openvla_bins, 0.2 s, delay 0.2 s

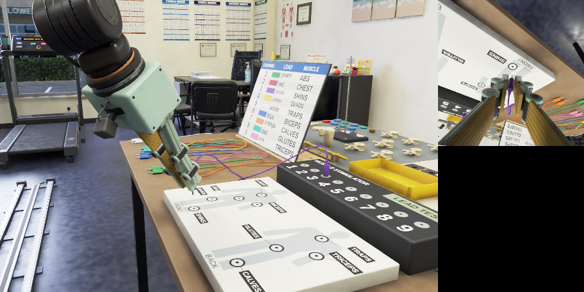R -63 58 705, 36 68 64, -77 -16 62, 12. Base. Camera 1117, 0 -97 -25

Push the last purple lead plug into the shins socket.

128 129 128 128 128 128 0 128 128 128
